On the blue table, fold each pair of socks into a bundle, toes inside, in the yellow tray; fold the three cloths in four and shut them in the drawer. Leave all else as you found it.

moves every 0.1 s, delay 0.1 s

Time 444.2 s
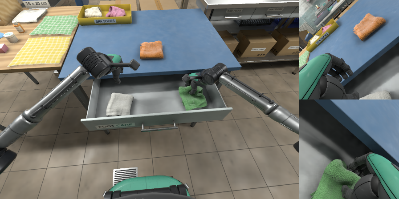C555 R555639361501600492486508599012t517546618i520569624m504575624r488576621l473578609e600576269 L468604352500599514499514401037t515479624i521427625m504427625r488427622l472425609e407582263 E495547

R500498503504500500500t501508498i500492499r500494500l500494500
R500497502504500500500t500500501i500495499r500494500l500494500e507496495
R499498501503500501500t499496503i500496500m500499500r500495500l500495500e507496496
R499500501t499494504i500498500
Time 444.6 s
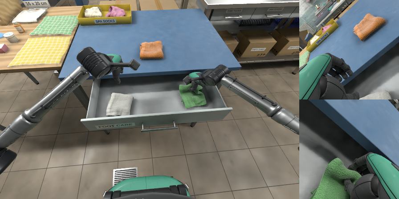C555 R555638362500600498486502599009t517546619i520569624m504570624r488569621l473571609e602575268 L468604352500599514499514401037t515479624i521428625m504427625r488427622l472425609e407582263 E495547

Rt499493503i500499500m500501500r500498500l500498500
Rt499494502m500500501r500498500l500498500
Rt499495501i501500500
Rt499496502i501501501m500500501
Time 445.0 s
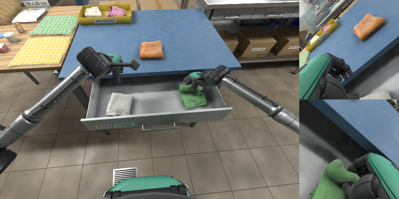C555 R555638362500600498486502599017t516537623i521569625m504571625r488567621l473569609e602575268 L468604352500599514499514401037t515479624i521428625m504427625r488427622l472425609e407582263 E495547

Rt500497501
R500501501t500498501i500501500
Rr500499500l500499500
hold
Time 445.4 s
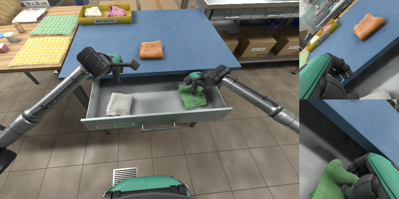C555 R555638362500600498486502599021t515535624i521570625m504571625r488566621l473568609e602575268 L468604352500599514499514401037t515479624i521427625m504427625r488427622l472425609e407582263 E495547

Rt500499500
hold
R499496499502500500500 L493498499500501500500
R499489497505500500500 L483494495500502500500
R500482495507500500500 L476491491500503500500
R499478494506500501500 L473491490500503500500
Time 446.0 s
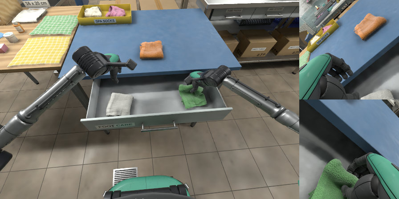C555 R555633361500600505486495599022t515534624i521570625m504571625r488566621l473568609e605574265 L463602349500599514496514401037t515479624i521428625m504427625r488427622l472425609e402580260 E495547

R499477494505500501500 L474491490499504500500e477488487
R499475494505499501500t500491500i500499500m500498500r500504500l500504500 L475493489499504500500
R498474493504499501500t500487500i500503500m500502500r500507500l500507500 L477493489500504500500
R497472495503499500500 L479495489500504500500
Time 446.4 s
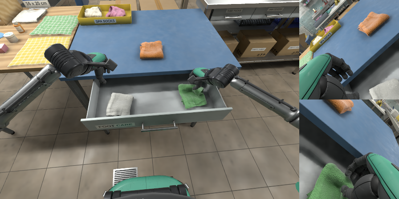C555 R555622358498599512485487598029t515527624i521570625m504570625r488569621l473572609e610570261 L453598344501599514491514401037t515479624i521428625m504427625r488427622l472425609e392575253 E495547

R495473497501499500500r500504500 L482496490499503499500
R493472501500498500500 L484497493499503499500
R492475503 L487498495500503500500
R492478504 L490499496
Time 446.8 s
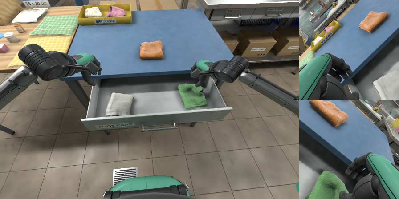C555 R553611358498599514483486598037t515521624i521573625m504573625r488573621l473575609e612567262 L447596341502599514486514402037t515479624i521428625m504427625r488427622l472425609e386571247 E495547

R493484504 L493500497500501500500
R494489504500499500500 L495501498
R495493503
hold
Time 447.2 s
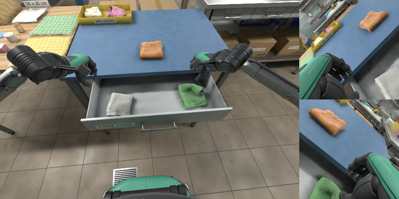C555 R551604359498599514482486597037t515521624i521573625m504573625r488573621l473575609e611566265 L445596339502599514485514402037t515479624i521428625m504427625r488427622l472425609e385569245 E495547

hold
hold
R500503500500503500500t500493500i500506500m500506500r500506500l500506500
R500506499500506500500t500488500i500512500m500512500r500512500l500513500
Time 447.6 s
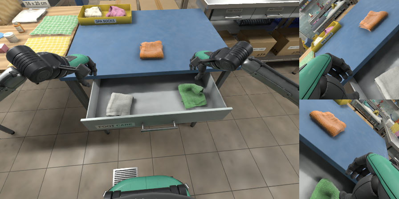C555 R551605359498599514485486598044t515517624i521576625m504576625r488577622l473579609e610567264 L444596339502599514485514402037t515479624i521428625m504427625r488427622l472425609e385569245 E495547

R501509497500508500500t500484500i500516500m500516500r500515500l500515499
R501511496500511500500t500488500m500512500r500512500l500511499
R502513496500513500500e498505497
R501514495500514499500e497506497
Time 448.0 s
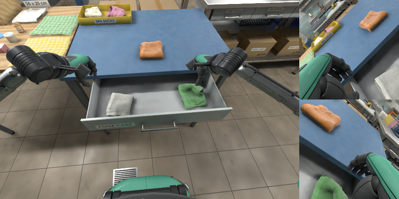C555 R552609357499599514499486599071t515504624i521590625m504590625r487591622l473593608e609569264 L444596339502599514485514402037t515479624i521428625m504427625r488427622l472425609e385569245 E495547

R502514495500515499500e496508497
R502514495500515500500
R501514496499513500500
R501511497499511499500
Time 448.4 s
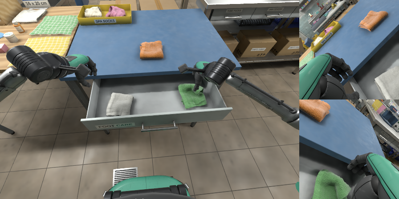C555 R553614355502599514520486597073t515503624i521590625m504591625r487591622l473593608e606574263 L445596339502599514485514402037t515479624i521428625m504427625r488427622l472425609e385569245 E495547

R500508497500508499500
R500506498500505500500
hold
R499501501500501499500
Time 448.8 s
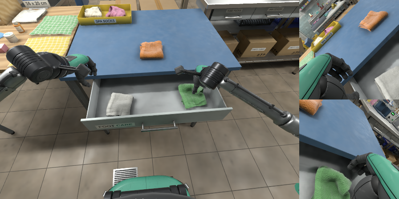C555 R554617354504599513528486595073t515503624i521590625m504591625r487591622l473593608e604576263 L445596339502599514485514402037t515479624i521428625m504427625r488427622l472425609e385569245 E495547

hold
R499501501
Rt500499500i500501500m500501500r500501500l500501500
R501502503500502500500t500495500i500506500m500505500r500505500l500504498
R501504506500504500500r500505500
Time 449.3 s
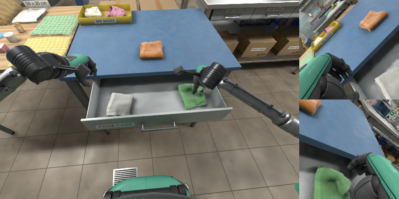C555 R554617354505599514529486595074t515502624i521591625m504591625r487592622l473593608e604576263 L444596339502599514485514402037t515479624i521428625m504427625r488427622l472425609e385569245 E495547

R502506510500506500500
R503507512499507500500
R504509513500508500500
R503512512500508500500
